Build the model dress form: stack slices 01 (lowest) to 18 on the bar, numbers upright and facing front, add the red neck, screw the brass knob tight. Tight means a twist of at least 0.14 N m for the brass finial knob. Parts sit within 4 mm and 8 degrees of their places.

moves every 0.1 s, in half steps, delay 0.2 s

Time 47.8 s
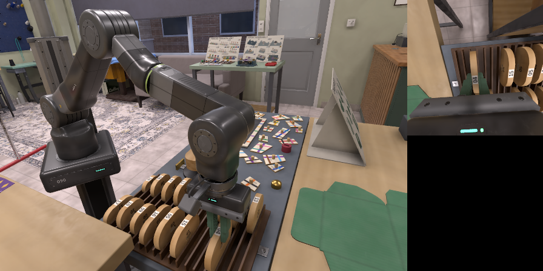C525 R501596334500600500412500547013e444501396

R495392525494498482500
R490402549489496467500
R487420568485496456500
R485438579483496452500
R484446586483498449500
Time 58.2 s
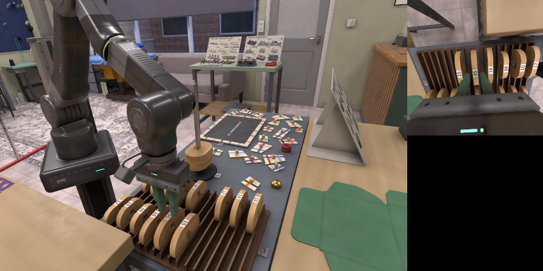C525 R474595349500600500411500546024e427479405

R499498502
R499506502
R499518502
R497528503
R497530503
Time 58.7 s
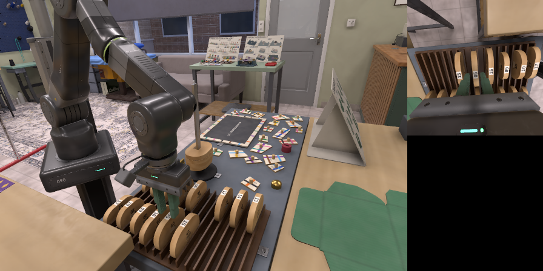C525 R474596349500600500411500546024e427479405

R497524500
hold
hold
R499498502
hold
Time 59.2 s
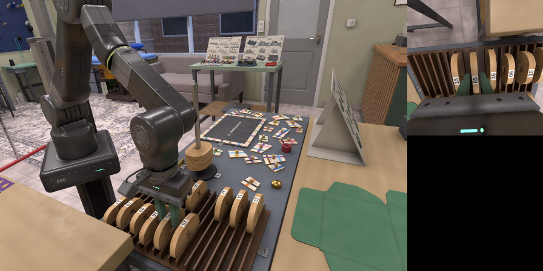C525 R474602349500600501411500546024e429482403

hold
hold
R496496502
hold
hold
R499498502
hold
R499498502500500500476
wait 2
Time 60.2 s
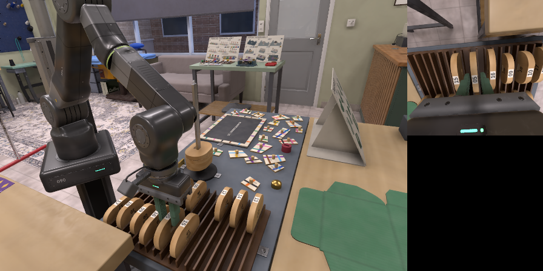C525 R473601349500600500411500546024e429482404

hold
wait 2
R497468500
R497434500
R497404500
R499394504498500499500
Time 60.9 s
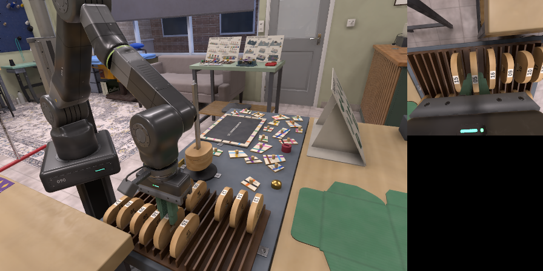C525 R474597349500600500411500546013e427479405

R503396521493500484500
R507408538489498467500
R510424553484496457500
R515440560483496455500
R517448564483498452500
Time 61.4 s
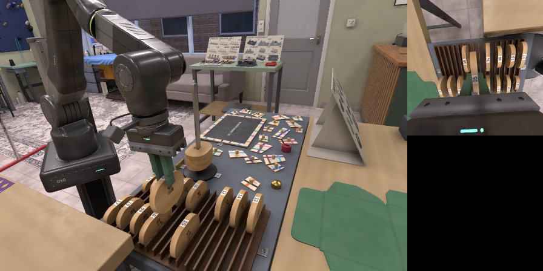C525 R475574353512599496412513546013e415467416

R515448565483498449500
R513442568482498450500
R510436572480498452500
R510428574480500452500
R512424576480500452500
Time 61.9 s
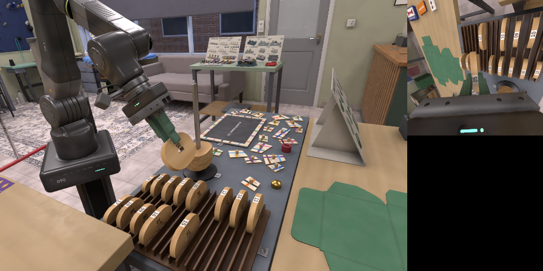C525 R479559370554582481427556538013e394456434

R511422580479500453500
R511422583478500452500
R509424589478502452500
R509430594478506455500
R511446601477510459500
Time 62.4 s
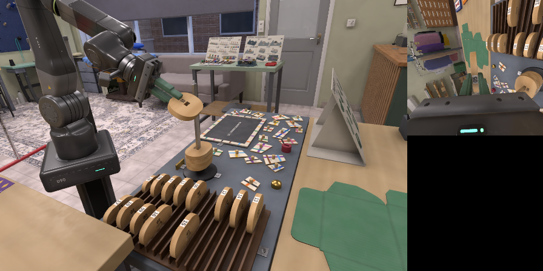C525 R482537393585542467463590522013e369452449

R512462607477510462500
R513484600479508469500
R513502587481506479500
R511520559488504487500
R507532529
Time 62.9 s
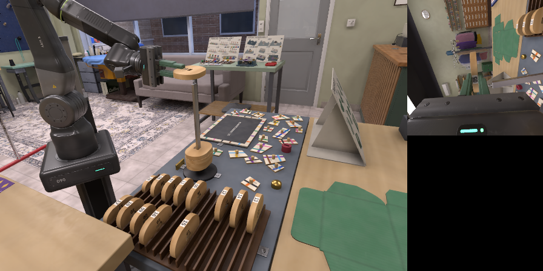C525 R484527419589506454496600504013e373452449

R505524510497498497500
hold
hold
hold
hold
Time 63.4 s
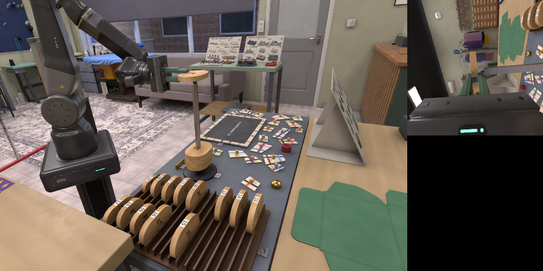C525 R485532425589500453500600500013e383453452

hold
R500500497
hold
hold
R498500499
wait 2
R498504499
R498508499
R498510499
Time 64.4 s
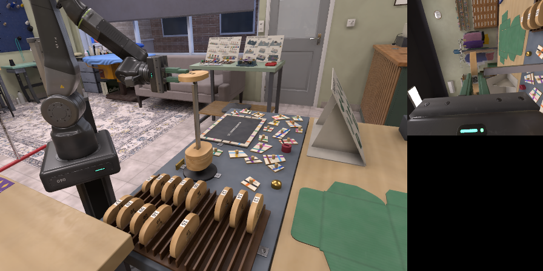C525 R485533425589500454500600500013e383453452

R498510499
R498510499
R498510499
R498510499
R498510499
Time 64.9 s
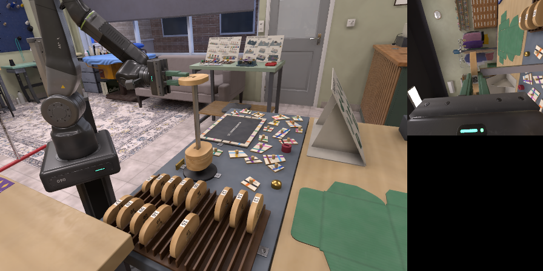C525 R485535425589500454500600500013e387453453

R498512499
R498510499
R498506499
hold
hold
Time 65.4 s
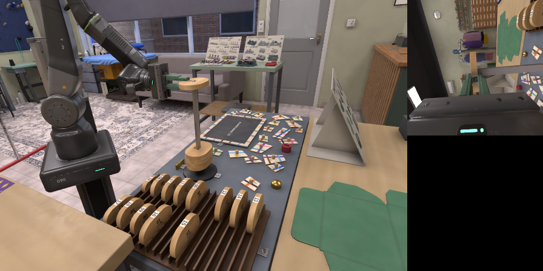C525 R485538425589500454500600500013e391454454

hold
R498530499
R498566499
R500592500
R500600500
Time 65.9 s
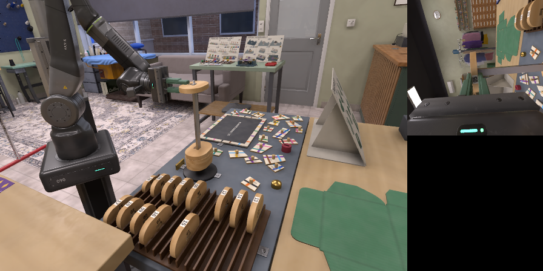C525 R485543425589500454500600500013e395455455

R498604499500502500500
R498604499
R498600499
R498592499
R498578499
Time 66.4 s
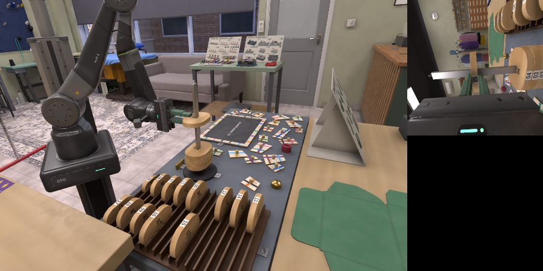C525 R485573425588500453500600500013e441480467

R497560497
R498532499
R498510499
hold
hold
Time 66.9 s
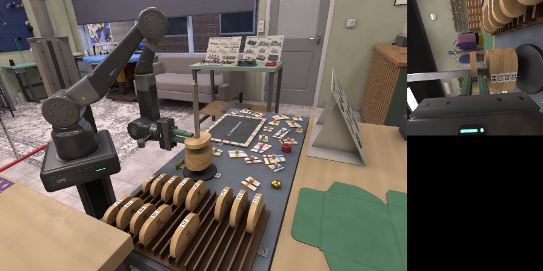C525 R485586425588500453500600500013e455496470

R498498499500500500511
hold
hold
hold
hold
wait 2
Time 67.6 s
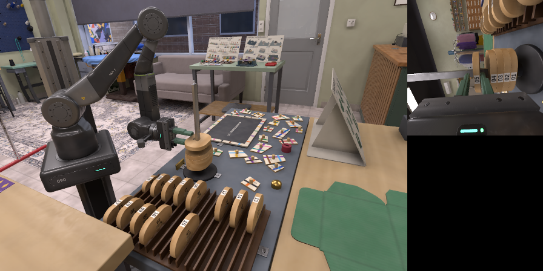C525 R485586425588500453500600500024e454496470

hold
R493502502
R490502505
R490504505
R489502504
R488504505
R488504505
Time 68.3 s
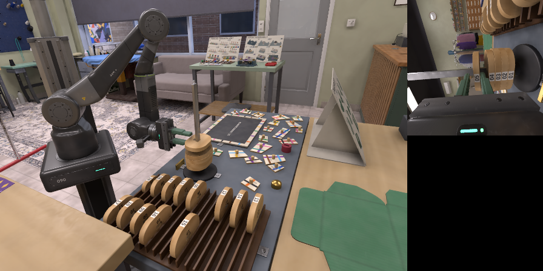C525 R484587426588500453500600500024e455497471

R489504504
R489502504
R486502507
R483498504
R481484494502500504500
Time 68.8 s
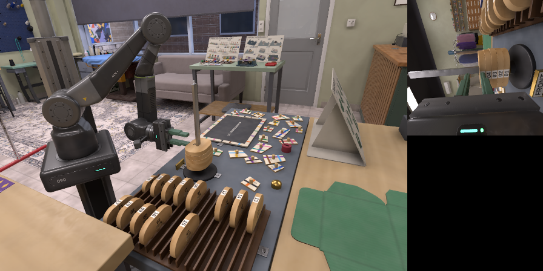C525 R481587427588500453500600500024e456500474

R481468479504500511500
R481458460512498520500
R481458448519496530500
R489470448526490535500
R499488455529486537500
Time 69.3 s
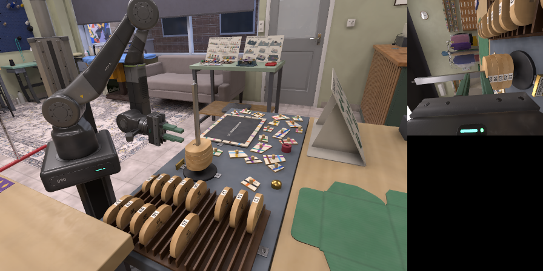C525 R476580420588516455486599508024e441480463

R513506456530486541500
R524518450531488544500
R526526435529494546500
R523530423527500549500
R516528425523502551500
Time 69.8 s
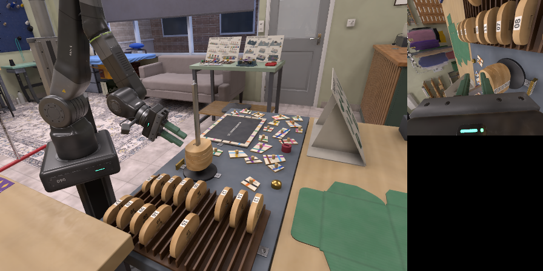C525 R480581409580553472453584527024e414461445

R506524431521502549500
R498520441520500551500
R494516448519500552500
R501514459519498552500
R510514467518496550500
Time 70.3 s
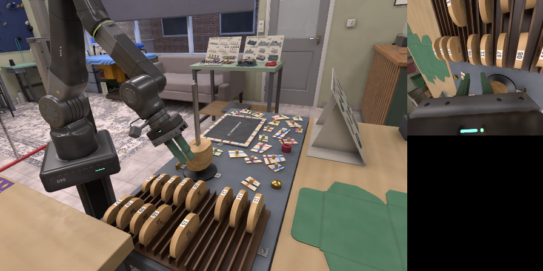C525 R484587390547587486423549540024e411461434

R516518466517498545500
R517522465513502540500
R514530468508506533500
R511532475503506524500
R503520487501504511500
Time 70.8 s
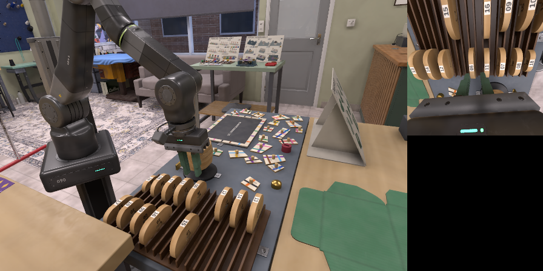C525 R487592380508600499411507544024e426471424

R498504496
hold
R499498502
hold
hold
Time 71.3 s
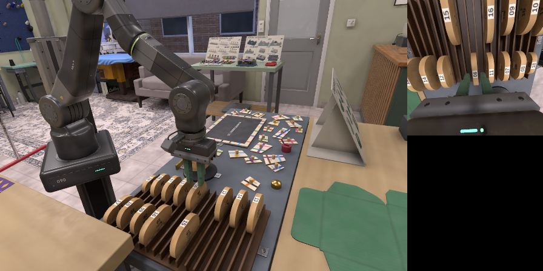C525 R489596377500600500411500546024e433477420

hold
R497496503
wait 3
R497514500
R496530499
R496534499
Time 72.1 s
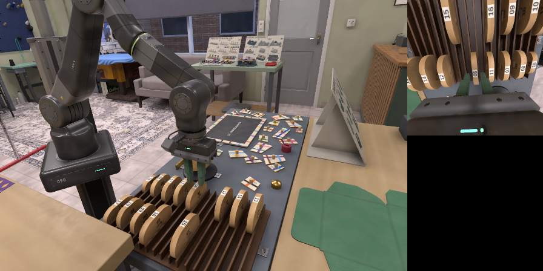C525 R489596378500600500411500546024e433477421

R497526500
R496514502
hold
R497498500
hold
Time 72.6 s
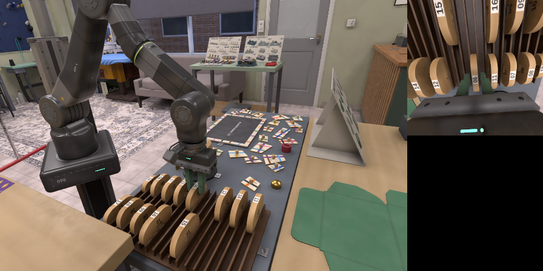C525 R488603378500600500411500546024e436480419

hold
hold
R499498502500500500476
hold
hold
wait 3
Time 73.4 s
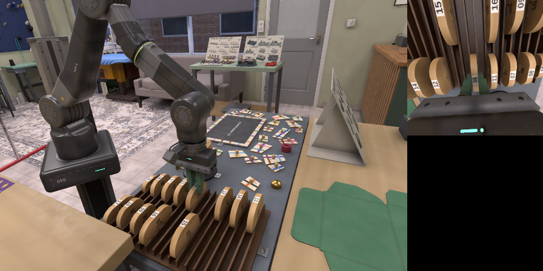C525 R488603378500600500411500546013e436480419

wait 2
R497464500
R497426500
R497396500498500499500
R499388504500500494500
R502396520497498476500
R501412533495496456500
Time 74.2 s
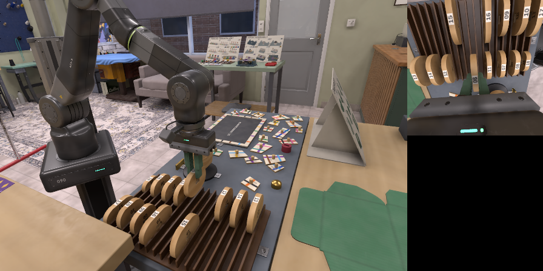C525 R489584378502600500411502546013e427472423

R499426536491496445500
R497434534491496445500
R494434535490498444500
R493428536488500446500
R493418539486500446500
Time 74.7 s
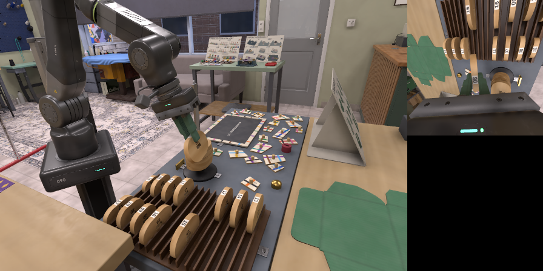C525 R489566386541591494419540542013e406460433

R499414544484500447500
R503410552481500448500
R506408560479502448500
R504408569476504448500
R502414575473506451500
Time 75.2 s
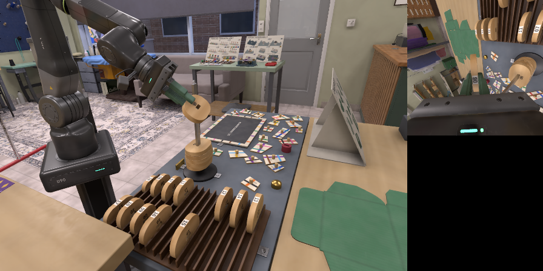C525 R489544398579558483449579533013e381453445

R497430578472512455500
R488452576471520460500
R484480568469522469500
R486506556469522474500
R493528539479514482500
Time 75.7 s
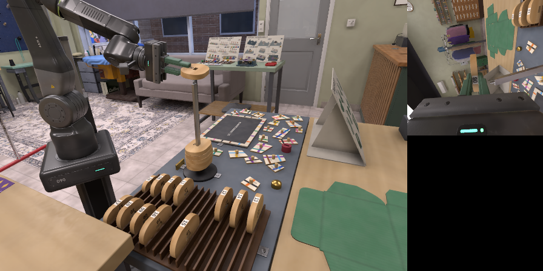C525 R486526419591513460491599511013e367452449

R500538521488506490500
R504526508
hold
R498500499
hold
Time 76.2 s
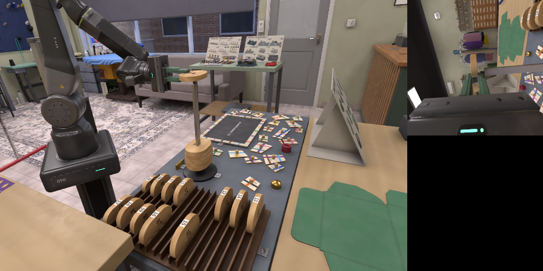C525 R486532425588500453500600500013e383453452

hold
hold
hold
R500500497
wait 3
R497500497
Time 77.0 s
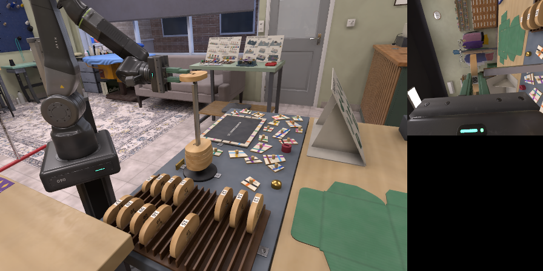C525 R486533425588500453500600500013e384453452

R497504497
R498508499
R500512500
R498512499
R498512499
R498510499
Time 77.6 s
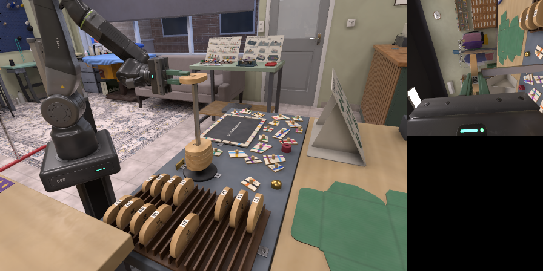C525 R486535424588500453500600500013e386453452

R498510499
R498510499
R498510499
R498508499
hold
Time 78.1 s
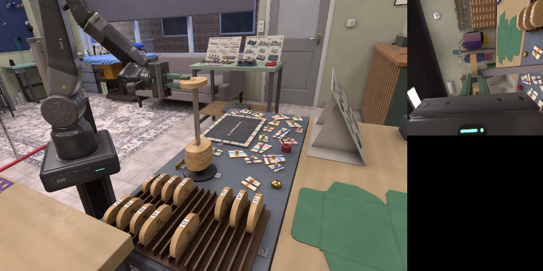C525 R486538424588500453500600500013e390454453

hold
hold
R498528499
R498560499
R500584500
R500594500
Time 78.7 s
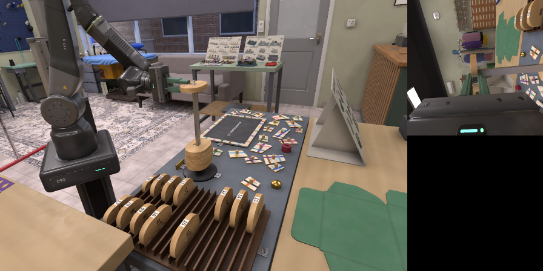C525 R486545424588500453500600500013e400457456

R498598499
R498598499
R497594497
R498586499
R498570499
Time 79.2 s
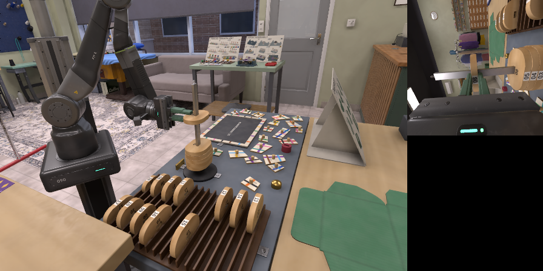C525 R486568425588500453500600500013e431472463

R498554499
R497530497
hold
R498500499
hold
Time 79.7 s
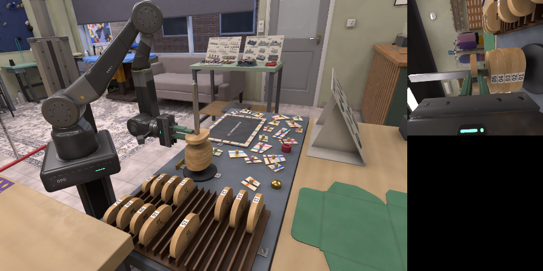C525 R486582424588500453500600500013e451491468

R498500499500500500511
hold
hold
hold
hold
hold
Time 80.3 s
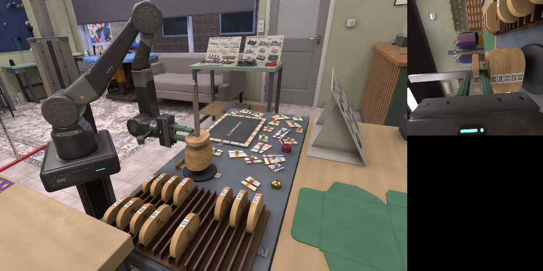C525 R486582424588500453500600500024e451491468

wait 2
R494500500
R490502505
R489502507
R488502505
R489504504
R489504504
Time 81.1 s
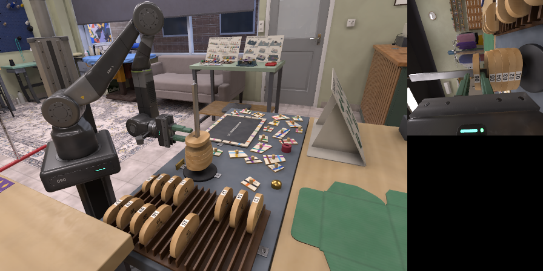C525 R484583425588500453500600500024e452493470

R489504504
R488504505
R488502505
R485500506
R481496504502500504500
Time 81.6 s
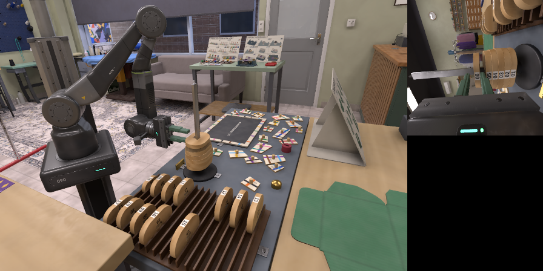C525 R482584427588500453500600500024e453495473

R477490502505498510500
R479488490511496518500
R483494477519496527500
R483504465526494535500
R484512457529492540500
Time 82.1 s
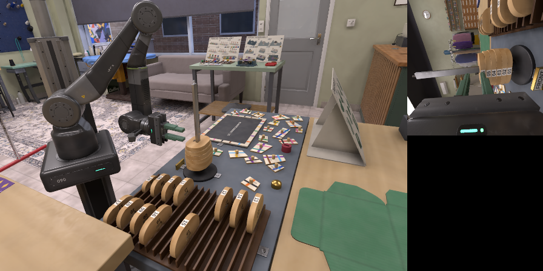C525 R477583426589512455490599506024e444484469

R486516451529492543500
R489516448528492545500
R491512443528494547500
R493506437528494547500
R492502438527496549500
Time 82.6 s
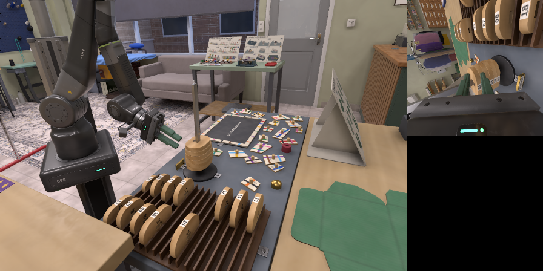C525 R474586415581549467458587526024e421465449

R491502445525496548500
R489506454522498548500
R485514453519502552500
R485518456516504553500
R485520461514502551500
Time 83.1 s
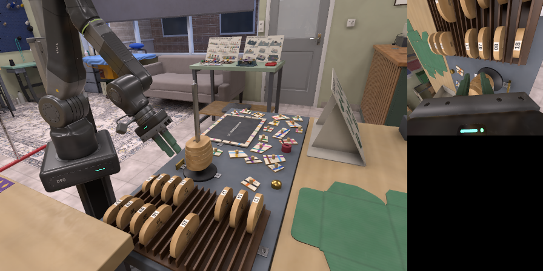C525 R473587400553584486425554540024e404458438

R487524466514502549500
R492528469512502542500
R495534475510502532500
R494536482508502522500
R495522490504500511500
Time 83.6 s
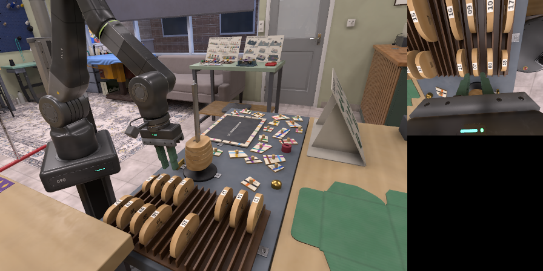C525 R470593390510599497412511546024e416464429

R497506497
hold
hold
hold
hold
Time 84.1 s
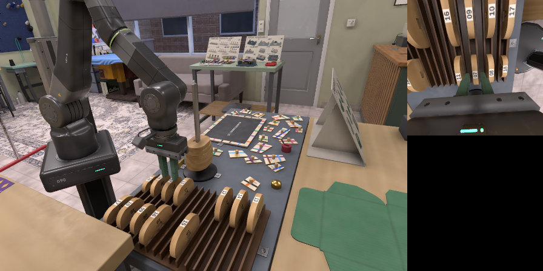C525 R470598387500600500411500546024e423469425

hold
R497498503
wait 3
R497514500
R497528500
R497532500
R497526500
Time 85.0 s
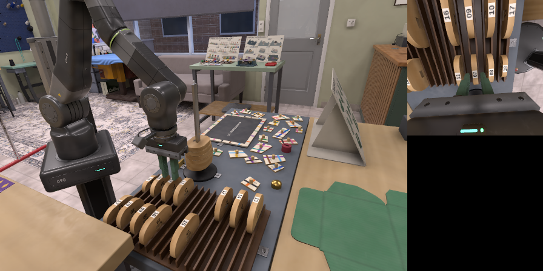C525 R470599387500600500411500546024e423469425

R497514500
hold
hold
R497500500500500500476
hold
hold
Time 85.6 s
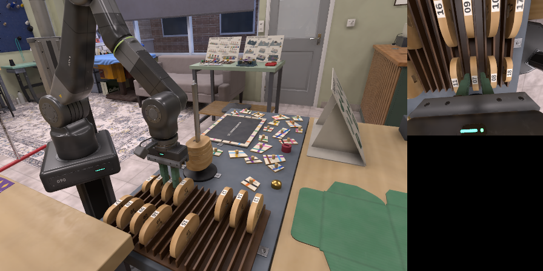C525 R470604387500600500411500546024e427472424

hold
R499498502
hold
hold
hold
R497464500
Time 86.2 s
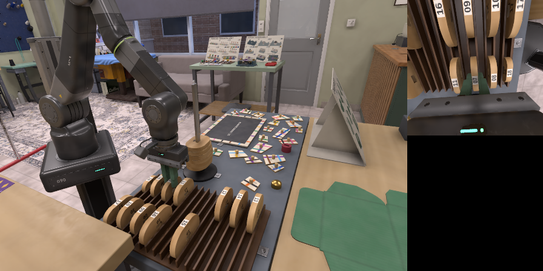C525 R470605387500600500411500546013e427472424

R497426500
R497396500498500499500
R500386500498500496500
R507392504495498478500
R514408509491496458500
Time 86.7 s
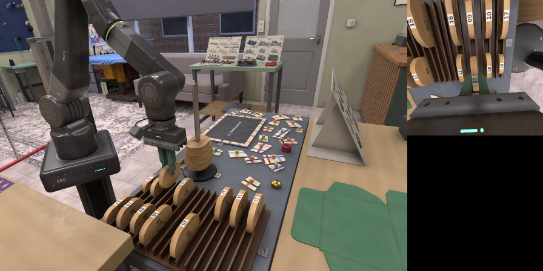C525 R470585387502600499411502546013e415464429

R517426514486496449500
R520438517486496446500
R523442519486494446500
R523440519484496445500
R520432522483498446500
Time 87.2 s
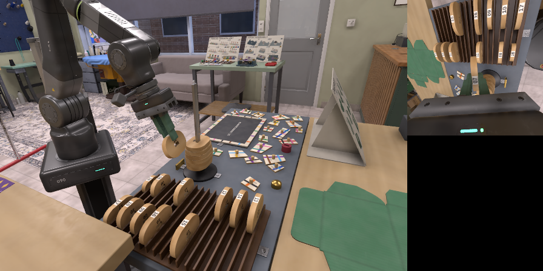C525 R474567390540591491418540541013e395456438

R518424525481500448500
R516418527479502448500
R517412533476502448500
R519410540475504450500
R518412550475506450500
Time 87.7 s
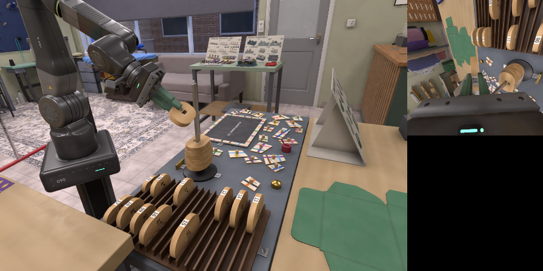C525 R480548397578559477448580530013e376452447

R521420562475510452500
R520434575473514454500
R517464585474516462500
R513494587476516472500
R509518563483510483500
